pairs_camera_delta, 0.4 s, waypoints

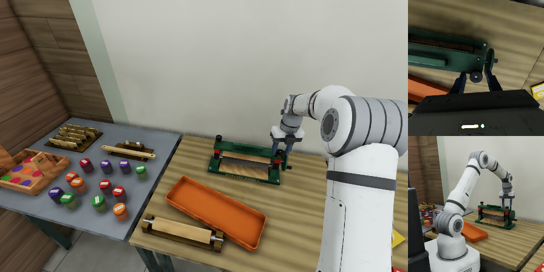R 324 67 793, 0 78 63, 100 -1 1, 46. Camera 728, 0 -77 -63

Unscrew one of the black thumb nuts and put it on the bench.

position x=+0 y=+0 z=+0 grip=-27
